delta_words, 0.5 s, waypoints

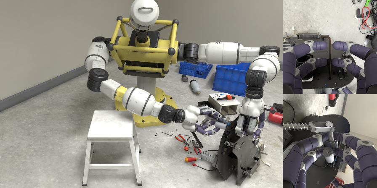R 474 874 1226, 94 29 20, 23 -93 30, 12, tips 30 -15 234, 29 23 235, -29 28 234, -29 -31 234. L 617 845 1056, 9 99 -15, -71 -4 -71, 15, tips 29 20 210, 29 -20 211, -29 -20 211, -29 20 210. Camera 1221, 1 49 87, 100 -2 0

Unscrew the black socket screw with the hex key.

R left 1 near 1 tipleft 1 close 12t501521491i499454473m499468488r499538484 L left 5 near 4 tipnear 23 cw 5 tipleft 23i500500500m500499500r500501500
